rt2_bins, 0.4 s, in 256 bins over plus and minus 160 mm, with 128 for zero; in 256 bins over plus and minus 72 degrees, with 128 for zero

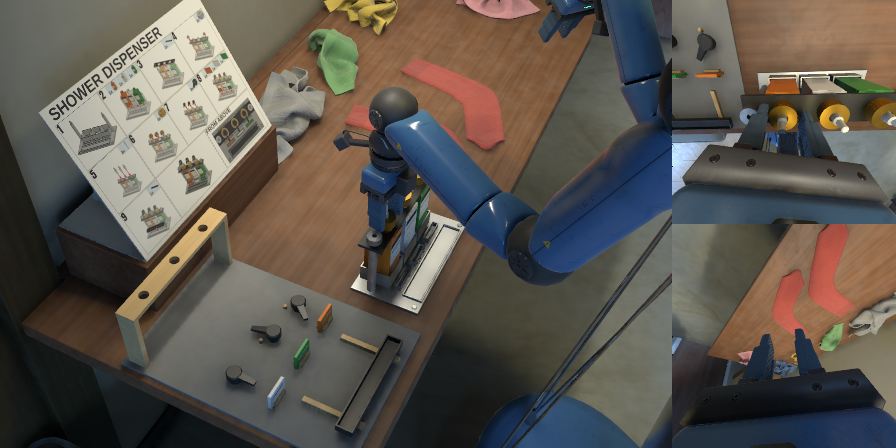R 347 -436 1121, 33 -27 -90, 64 77 0, 32. L 487 15 959, 0 0 -100, -21 -98 0, 44. Base. Camera 137 929 1910, 31 -63 -71, -89 -45 1

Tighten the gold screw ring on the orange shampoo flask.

0 128 128 128 128 128 128 169 128 128 131 128 128 130 136 128 128 128
